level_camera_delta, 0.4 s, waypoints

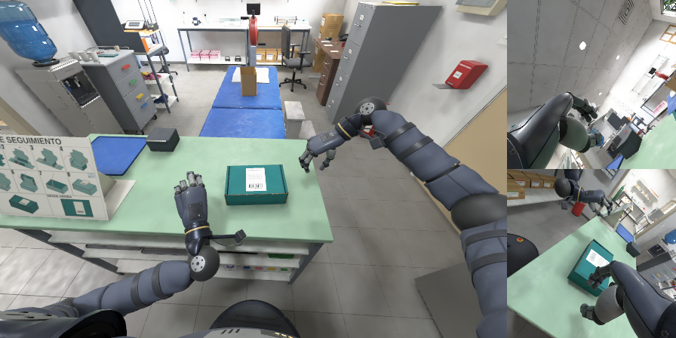R 209 429 412, 1 100 0, -100 1 -4, 36, tips 15 21 124, 24 72 126, 6 72 126, -10 40 66, -21 39 60. L -183 414 327, -46 35 82, -7 90 -42, 26, tips 15 -26 125, 23 -66 126, 6 -67 125, -10 -40 66, -21 -39 60. Base. Head 5 47. Camera 598, 0 73 69, 100 0 0

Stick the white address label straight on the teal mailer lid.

R532494502500500502500t500500500i500501500m501501500r500499500l499500500 L500500500500500500501t500500500i500500500m500500500r500500500l500500500 B500500500
